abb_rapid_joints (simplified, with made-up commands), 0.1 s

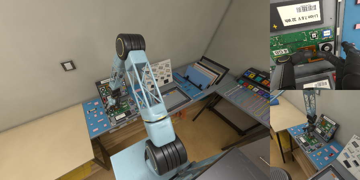R joints 6 49 14 113 -14 17 -63, 649 91 24, 2 11 -99, 17 98 11, 8, tips 0 -17 158, 30 95 176, 0 14 161, -30 95 176. Torso joints 564. Base. Camera 12 168 936, 62 -30 -72, -44 -90 0
MoveAbsJ [5.5,49.3,13.9,113.5,-14.3,17.1,-63.3], v10, fine, tool0;
g_MoveTo 7.7;
Set_thumb [0.0,-17.2,158.2];
Set_index [30.3,94.7,176.1];
Set_middle [0.0,13.7,160.9];
Set_ring [-30.3,94.9,175.9];
Set_torso [563.7];
Set_base [0.0,0.0,0.0];

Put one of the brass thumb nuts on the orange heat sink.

MoveAbsJ [10.6,51.4,20.5,111.1,-24.7,23.5,-84.0], v300, fine, tool0;
g_MoveTo 14.6;
Set_thumb [0.0,-20.0,158.2];
Set_index [30.3,99.6,173.7];
Set_middle [0.0,17.3,160.9];
Set_ring [-30.3,99.9,173.3];
